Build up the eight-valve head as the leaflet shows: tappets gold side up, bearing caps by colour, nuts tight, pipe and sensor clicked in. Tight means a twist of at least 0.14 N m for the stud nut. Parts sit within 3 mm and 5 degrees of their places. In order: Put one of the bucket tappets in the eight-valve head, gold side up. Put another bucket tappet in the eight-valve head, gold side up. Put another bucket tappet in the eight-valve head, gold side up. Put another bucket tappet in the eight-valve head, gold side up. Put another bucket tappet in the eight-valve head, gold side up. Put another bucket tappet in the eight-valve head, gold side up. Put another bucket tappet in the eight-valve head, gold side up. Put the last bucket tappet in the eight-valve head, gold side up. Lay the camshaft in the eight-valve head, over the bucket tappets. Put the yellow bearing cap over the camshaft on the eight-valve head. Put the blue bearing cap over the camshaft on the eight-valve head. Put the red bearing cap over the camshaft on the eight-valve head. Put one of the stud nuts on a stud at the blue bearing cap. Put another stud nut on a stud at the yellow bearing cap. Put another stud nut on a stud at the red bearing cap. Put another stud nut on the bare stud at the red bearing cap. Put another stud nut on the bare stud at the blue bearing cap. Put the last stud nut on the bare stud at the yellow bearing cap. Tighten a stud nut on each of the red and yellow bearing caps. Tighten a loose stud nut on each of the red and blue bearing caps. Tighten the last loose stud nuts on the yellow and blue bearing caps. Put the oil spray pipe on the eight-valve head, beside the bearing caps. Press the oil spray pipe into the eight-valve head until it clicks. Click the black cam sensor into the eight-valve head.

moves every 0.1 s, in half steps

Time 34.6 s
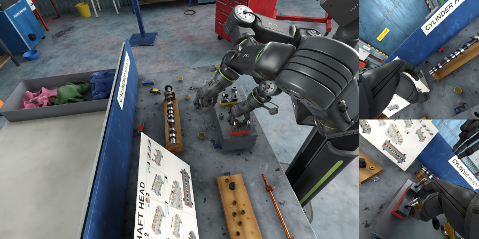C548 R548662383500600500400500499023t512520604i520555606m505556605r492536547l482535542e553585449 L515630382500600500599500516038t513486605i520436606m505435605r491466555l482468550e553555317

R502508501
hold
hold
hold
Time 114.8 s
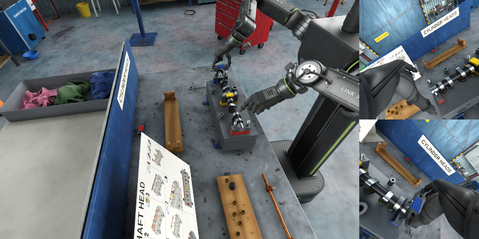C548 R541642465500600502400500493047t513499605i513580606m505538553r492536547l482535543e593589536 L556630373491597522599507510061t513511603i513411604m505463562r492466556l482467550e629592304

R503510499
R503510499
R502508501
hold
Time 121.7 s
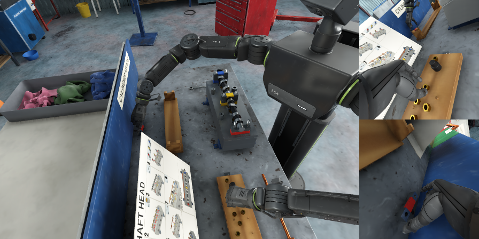C548 R435686413468595503491500400060t513490603i513589604m505537562r492533555l482532550e507617472 L534685314496600503586505449010t513477604i513445605m505464563r492466555l482468550e618609279

R503500499
hold
hold
hold
hold
R504496498 L503500499
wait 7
R503498499
hold
hold
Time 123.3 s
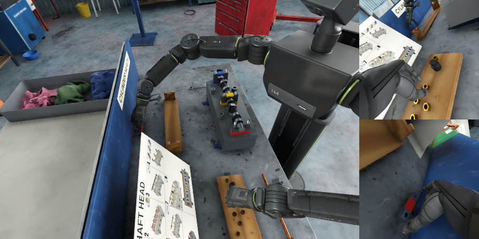C548 R435686413468595503491500400060t513490603i513589604m505537562r492533555l482532550e507617472 L534685314496600503586505449011t513478604i513444605m505464563r492466555l482468551e618609279

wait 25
R503508499499500502500 L503510502500504500500
R504516501499502502500 L505520503500506500500t500498500i500501500
R504524501 L503522502500506500500t500495500i500503500
R504524501t500508502i500497501
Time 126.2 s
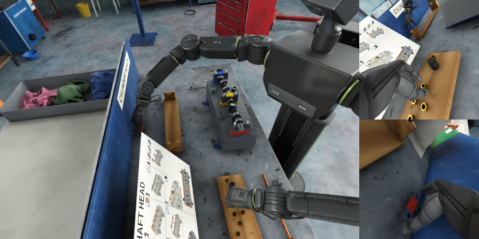C548 R435689413467594503490500400060t513490603i513589604m505537562r492533555l482532550e507619472 L534687314496600503585505447009t513476604i513445605m505464562r492466555l482468551e618611279

R504518501t500510502i500495502 L503508499t500496500i500503500
R503510499t500509501i500493501 Lt500496500i500503500
R503504499t500505500i500493501 Li500503500
R503502499t499500500i500498500 Lt500496500i500503500
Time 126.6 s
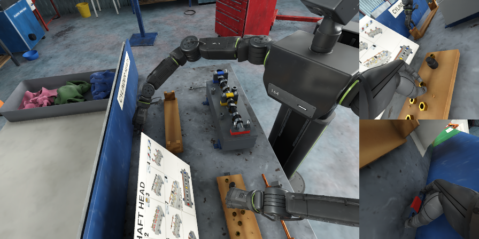C548 R435691413467594503490500400050t513497604i512583606m505537562r492533555l482532550e507620472 L534688314496600503584505446003t513472604i513448605m505464562r492466555l482468551e618611279

Rt500507502i501497501m500500499l500500499 Lt500498499i500502499l500500499
R502502501t500514502i500493502m500500497r500500498l500500498 Lt501494498i501507498m500500498r500500499l500499498
Rt501518502i500490502 Lt501489496i502511496m500500497r500500497l501500498
Rt502516501i501489502m500500497r500500497l501500498 L502500501t501488496i502512496l501500498
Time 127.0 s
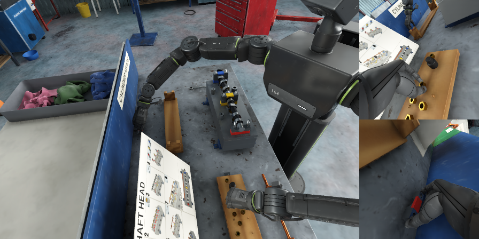C548 R435691413467594503490500400048t512499605i512583606m505537560r492533554l482533548e507620472 L534689314496600503584505446001t513471604i514449605m505463561r492466554l482467549e618612279

Rt502514501i501488502m500500497l501500498 Lt501488496m500500497l501500498
Rr500500498 Lr500500498l501500498
Rm500500497r500500498l500500498 Lt501488496m500500497r500500498l500500498
Lr500500498l500500498
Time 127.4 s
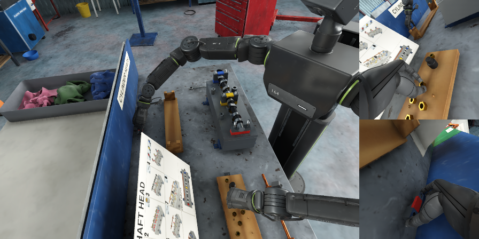C548 R435691413467594503490500400047t512500605i512583606m505537556r492533551l483533546e507620471 L534689314496600503584505446001t513470604i514450605m505463557r492466551l483467546e618612279

R503488499t502513501m500500498r500500498l500500498
R503464499m500500498r500500498 Lm500500498r500500498l500500498
R508428498500502500500e503460517
R521390494498506499500e511440534
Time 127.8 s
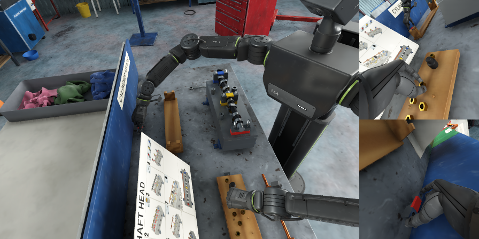C548 R435685413467594503490500401047t513500605i513582606m505537554r492533549l482533544e507618473 L534689314496600503584505446001t513470604i514450605m505463555r492466549l482467544e618612279

R550376486500516500500m500501499r500501499l500501499 Lm500500498r499499498l500499499
R587386471500530500500
R620408460500540500500
R643428449500548500500 Lm500499499r500499499l500499499
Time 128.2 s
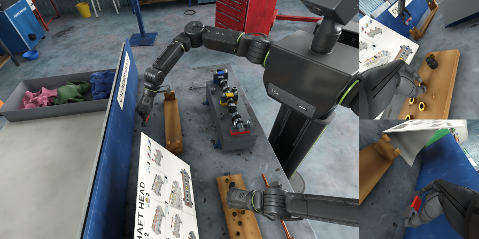C548 R449668409469595509474501403048t513500605i513582606m505538553r492534549l482534544e512607482 L534689314496600503584505446001t513470604i514450605m505463553r491465548l482466543e618612279

R651438442499554502500r500501499l500501499
R655442437499558502500
R654444435498560503500
R654444435498560503500e468462440
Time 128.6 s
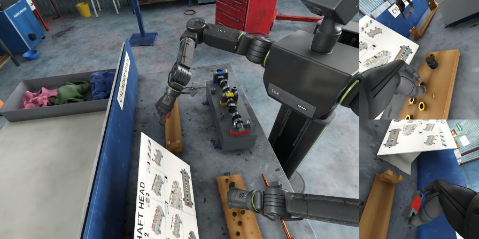C548 R471660400472594518449501414048t513500605i513582606m505538553r492535548l482535543e514604484 L534689314496600503584505446001t513470604i514450605m505462553r492465547l482465543e618612279

R655446437496560502500r499501499l500501500e459446410
R658448440497558501500e461404375
R662450445500556500500e482344339
R661452454502556501500e521300310
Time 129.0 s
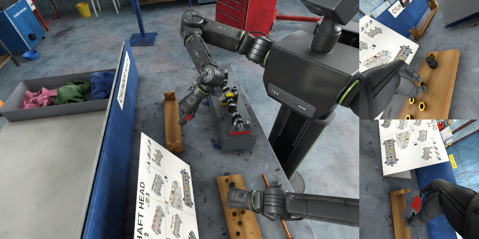C548 R499651389480595524423500437048t513500605i513582606m505538553r491535547l482535543e508591467 L534689314496600503584505446001t513470604i514450605m505462553r492465547l482465543e618612279

R660452462503556502500e563292297
R658452466503556502500e606308299
R657452463503558502500e645332308
R659454460503558499500e679358329
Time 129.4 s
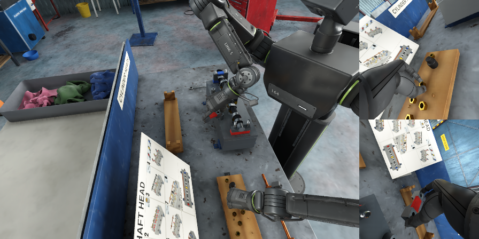C548 R524643382487594530407499463048t513500605i513582606m505538553r491535547l482536543e521559436 L534689314496600503584505446001t513470604i514449605m505462553r492465547l482465543e618612279

R651458457503556499500e678398359
R639462458501550498500e656434393
R612478466501540498500e613468421
R577502479499526497500e558496438 Lt502488496r500499500
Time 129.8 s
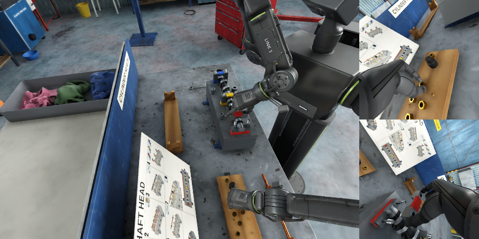C548 R544638376494594533401498486048t513500605i513582606m505538553r491535547l482536543e547545416 L535689314496600503584505446001t513470604i514449605m505462553r492465547l482465543e618612279

R543518490499516497500e512514453
R521522497e486522467
R510518499e480520479
hold
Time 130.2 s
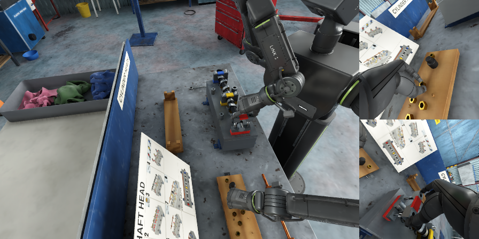C548 R549641375497594533400499493048t513500605i513582606m505538553r491535547l482536543e548547410 L534689314496600503584505446001t513470604i514449605m505462553r492464547l482465543e618612279

R503504502
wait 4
R499500504
R498500506
hold
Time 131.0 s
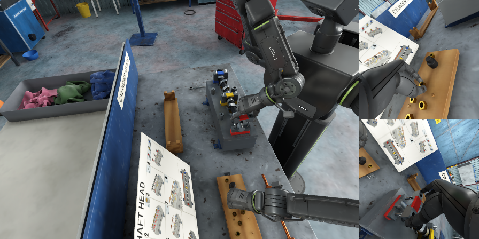C548 R549642375497594533400499493048t513500605i513582606m505538553r491535547l482536543e547548410 L534689314496600503584505446001t513470604i514449605m505462553r492464547l482465543e618612279

hold
hold
R501500503503498499500
R501502506507498500500
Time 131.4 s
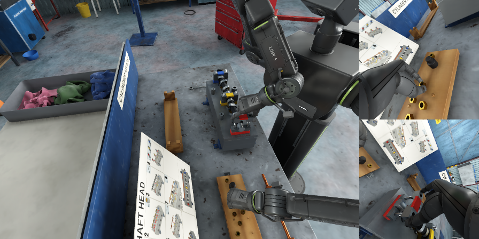C548 R549642375497594534400500493048t513500605i513582606m505538553r491535547l482536543e547548410 L535689314496600503584505446001t513470604i514449605m505462553r492464547l482465543e618612279

R501506506
R501510503e483514486
R501512503501500498500e477516487
R501512503e478516490
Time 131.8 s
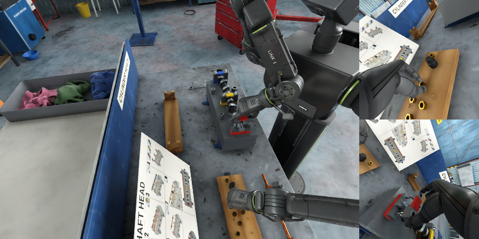C548 R549643375497593536400500492048t513500605i513582606m505538553r491535547l482536543e545550408 L535689314496600503584505446001t513470604i514449605m505462553r492464547l482465543e618612279

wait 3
R501500503
hold
hold
R501514503e492514487 L501478503
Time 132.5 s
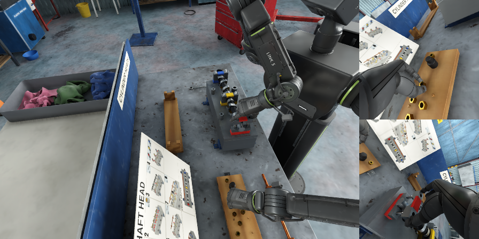C548 R549644376498593536400501492048t513500605i513582606m505538553r491535547l482536543e543551407 L535689314496600503584505446001t513470604i514449605m505462553r492464547l482465543e618612279

R501530503e482524476 L501452503
R501542503e478532468 L501414503
R501542503t500510501i500491502r500501500e478534468 L501382503
R502530504t500503501i500497501r500501500 L501358506e529436500
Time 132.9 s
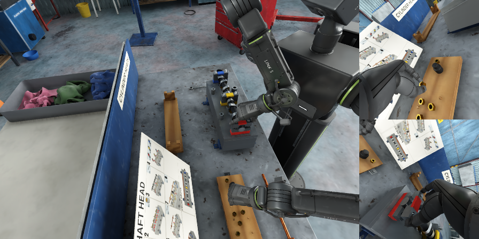C548 R549649375498593536400501492048t513500605i513582606m505538553r491535547l482536543e541555403 L534680314496600503584505446001t513470604i514449605m505462553r492464547l482465543e620606279

Rt500499500i500501500r500499500 L502346504t502488496e527434503
R502502504t500499500r500499500 L501344506e526438505
R501496503t500499500i500502499 L502352504e522444507
R501482503t500499500e507488512 L502376504
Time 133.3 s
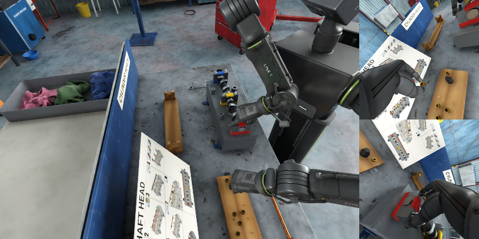C548 R549652376498593536400500492051t513497605i513584605m505538553r491535547l482536543e540556402 L534653314495600503584505447001t514470604i514449605m505462553r492464547l482465543e625596280

R501468503t500499500i500502499e513478521 L501406503
R501458503t500499500i500503499e519470529 L501442503
R501458503t500498500m500499502r500500501l500500501e519472529
R501468503t500497499m500499505r500500503l500499502e514480522
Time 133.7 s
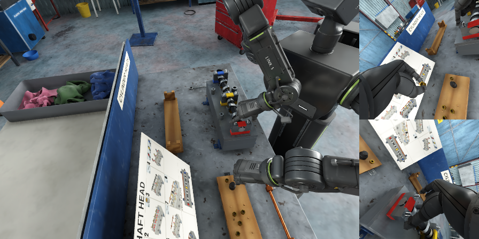C548 R549647376498593536400500492052t513495605i513583606m505538553r491535547l482536543e542552406 L535642314496600503584505446001t514470604i514449605m505462553r492464547l482465543e626591280

Rt500497499m500499506r500499503l501498505
Ri500503499m500500505r500499506l500499503
Rm500500504r500499504l501499504
Rm500500503r500500504l501499503
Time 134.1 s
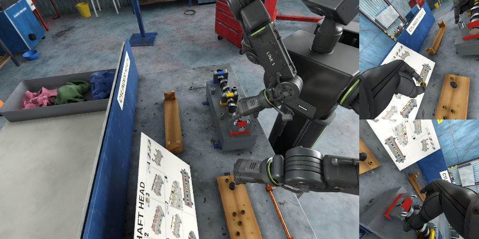C548 R549644376498593536400501492055t513492604i513584605m505537560r492534552l482534547e543551408 L534641314496600503584505446001t514470604i514449605m505462553r492464547l482465543e626591280

Rt500499500
Rl500500501
Rl500500501
L498498506
hold
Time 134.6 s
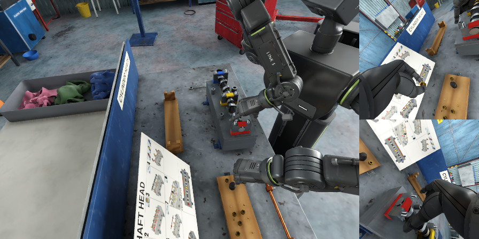C548 R549644376498593536400500492057t513491604i513585605m505536562r492534555l482533550e544551408 L534641314496600503584505446001t514470604i514449605m505462553r492464547l482465543e626591280

hold
hold
hold
B498500497
B491499487
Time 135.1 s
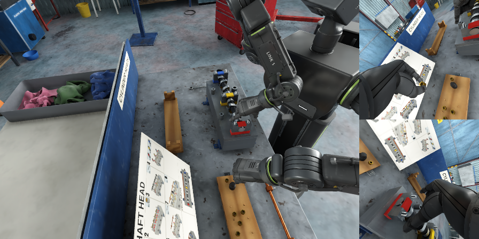C548 R549644376498593536400501493057t513491604i513585605m505536562r492534555l482533550e544551408 L534641314496600503584505446001t514470604i514449605m505462553r492464547l482465543e626591281

B482497472
B473496458
B465496446
B459495437
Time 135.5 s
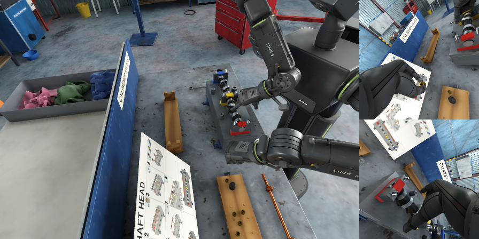C548 R554644392502593536400501504057t513491604i513585605m505536562r492534555l482533550e553550425 L532641333496600503577505436001t514470604i514449605m505462553r492464547l482465543e619591288

B456495431
B454495429
B454496429
B457496433
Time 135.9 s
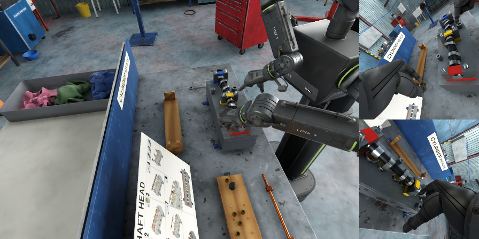C548 R568644419510593535403501526057t513491604i513585605m505536562r492534555l482533550e574551451 L534641366497600504562505422001t514470604i514449605m505462553r492464547l482465543e610591304

B461496439
B467496449
B475496461
B484497475
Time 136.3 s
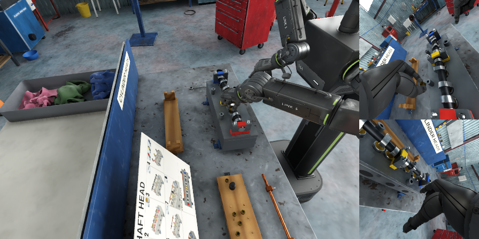C548 R583644437515593533409500541057t513491604i513585605m505536562r492534555l482533550e593551467 L540641390498600504548505413001t514470604i514449605m505462553r492464547l482465543e604591317

L498502499 B493499489
hold
hold
hold
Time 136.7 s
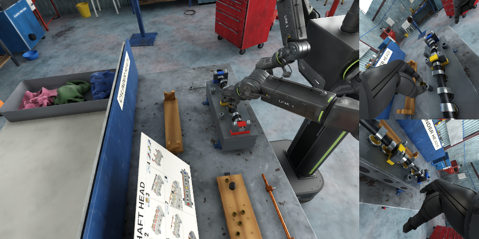C548 R584644438516593532409501542057t513491604i513585605m505536562r492534555l482533550e595551469 L540642392498600505547505412001t514470604i514449605m505462553r492464547l482465543e604591318

hold
hold
hold
hold
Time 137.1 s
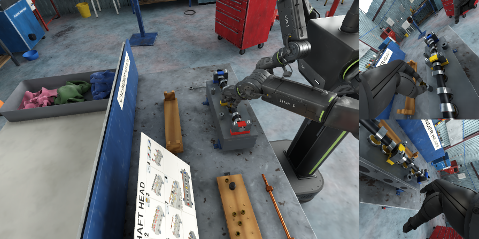C548 R584644439516593532409500542057t513491604i513585605m505536562r492534555l482533550e595551469 L541641392498600505547505412001t514470604i514449605m505462553r492464547l482465543e604591318

hold
R502476501e518486509
R501452506e539470521
R493430522497494501500e563454547
